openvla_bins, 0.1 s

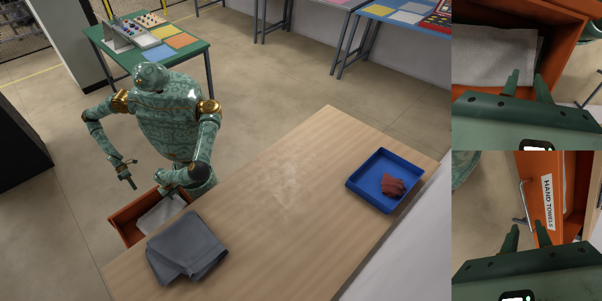R -542 221 1492, 50 85 15, 40 -7 -91, 33. L -290 255 1422, 15 60 79, 76 -57 30, 32. Base. Camera 1975, -6 -66 -75

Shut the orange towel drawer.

128 128 128 128 128 128 77 128 128 128 128 128 128 75 128 128 128
